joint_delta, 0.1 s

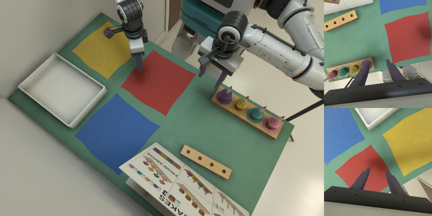R joints 97 30 -92 104 -85 90 -68, 431 -100 879, 0 0 -100, -62 -78 0, 61. L joints 94 50 -76 125 103 -103 75, 347 190 938, -1 0 -100, -2 -100 0, 62. Torso joints 283. Base. Camera 749 289 1590, -28 -23 -93, -64 77 0

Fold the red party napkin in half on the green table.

R496499494509494492569500 L492461500480483501421500 T499 B500500500
